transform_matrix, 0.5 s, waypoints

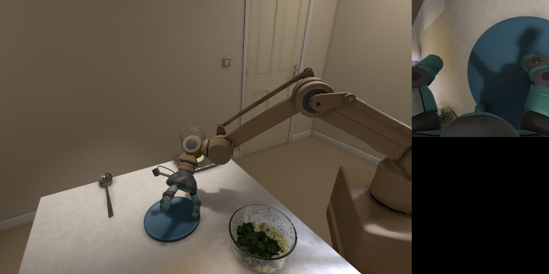R 726 259 56, 4 76 -65, -3 -65 -76, 119, tips 0 -68 120, 62 36 118, -61 35 118. Camera 442 723 582, 30 -84 -45, -95 -32 -3
matrix: 0.999 -0.026 0.039 0.726 -0.047 -0.645 0.762 0.259 0.005 -0.763 -0.646 0.056; gripper: 0.119; thumb: 0.000 -0.068 0.120; index: 0.062 0.036 0.118; middle: -0.061 0.035 0.118

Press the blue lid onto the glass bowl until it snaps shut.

matrix: 0.933 -0.231 0.276 0.709 -0.359 -0.600 0.715 0.253 0.001 -0.766 -0.643 0.050; gripper: 0.125; index: 0.063 0.037 0.119; middle: -0.066 0.038 0.118
